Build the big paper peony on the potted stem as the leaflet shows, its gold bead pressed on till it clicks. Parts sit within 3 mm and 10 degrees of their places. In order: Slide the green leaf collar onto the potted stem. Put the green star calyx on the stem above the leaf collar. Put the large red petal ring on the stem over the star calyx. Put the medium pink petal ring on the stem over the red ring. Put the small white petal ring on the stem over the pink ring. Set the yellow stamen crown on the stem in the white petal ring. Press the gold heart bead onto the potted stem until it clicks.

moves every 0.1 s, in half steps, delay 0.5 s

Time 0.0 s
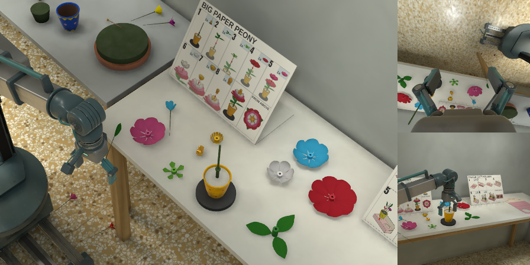C552 R444868500501600497414502551096e426818517

hold
R515500499500498500500
R538502496500496502500
R569502493496492501500
R598504491493488503500
R621502490489486504500
R636502487485484503500
R643502485481484502500
R643502483477482501500
R646502481475482501500
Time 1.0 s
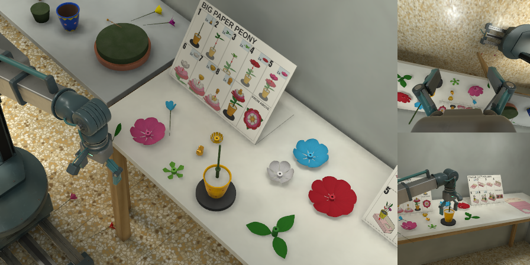C552 R451868499500600496413502548096e434818517

R646502481473482500500
R646506481473482500500
R645510483471480500500
R645516485471478502500
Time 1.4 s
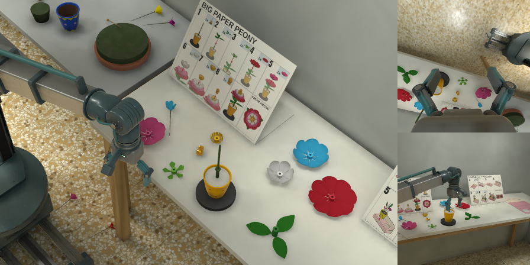C552 R473868497499599487409504540096e456818518

R644520487471478502500
R644526489470478504500
R643534493470478504500
R640540496470478504500
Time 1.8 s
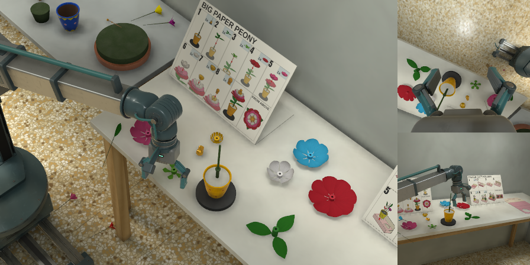C552 R496869494500596473405509530096e477820522

R639548502470476504500
R634556505472476504500
R631564511474476506500
R624574515476476507500
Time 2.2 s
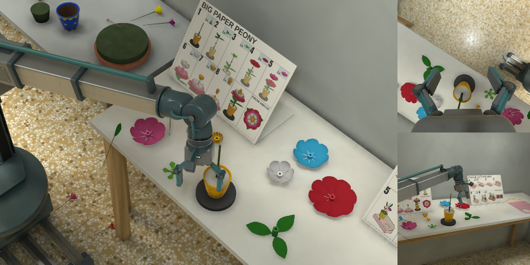C552 R520872492503591458402511516096e498826527

R618582522478478507500
R605588525482480508500
R592592527484482509500
R573584522488484508500
